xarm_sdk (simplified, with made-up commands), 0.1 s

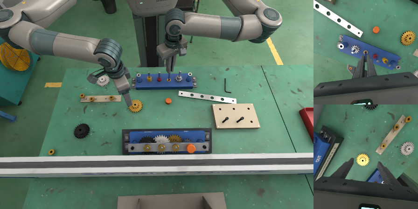R 562 -215 127, 0 0 -100, -96 -29 0, 92. L 449 22 119, 0 0 -100, 35 -94 0, 9. Base. Camera 933 -125 736, -44 7 -90, 18 98 -1
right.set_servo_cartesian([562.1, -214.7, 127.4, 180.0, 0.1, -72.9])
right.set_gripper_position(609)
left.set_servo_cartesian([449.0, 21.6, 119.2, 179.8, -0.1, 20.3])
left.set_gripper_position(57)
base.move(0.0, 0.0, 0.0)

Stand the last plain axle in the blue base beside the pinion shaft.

right.set_servo_cartesian([562.1, -213.3, 127.8, 180.0, 0.1, -72.9])
left.set_servo_cartesian([449.3, 22.9, 118.4, 179.8, -0.1, 20.3])
left.set_gripper_position(1)
base.move(0.0, 0.1, 0.0)
